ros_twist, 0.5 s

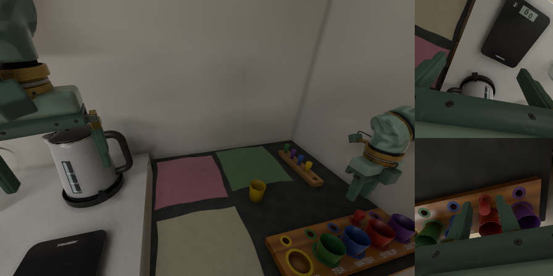R 267 -574 984, -1 0 -100, -24 -97 0, 37. L 452 58 1183, 0 0 -100, 0 100 0, 110. Base. Head -28 30. Camera 159 -42 1363, 76 -41 -50, -47 -88 0

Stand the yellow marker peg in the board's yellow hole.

right_twist: {linear: {x: 0.163, y: -0.063, z: 0.006}, angular: {x: 0.01, y: 0.10, z: -0.01}}
right_gripper: {position: 0.040}
left_twist: {linear: {x: 0.000, y: 0.000, z: 0.000}, angular: {x: 0.00, y: 0.00, z: 0.00}}
left_gripper: {position: 0.110}
cmd_vel: {linear: {x: 0.000, y: 0.000}, angular: {z: 0.000}}
head: {pan: 0.00, tilt: 0.00}
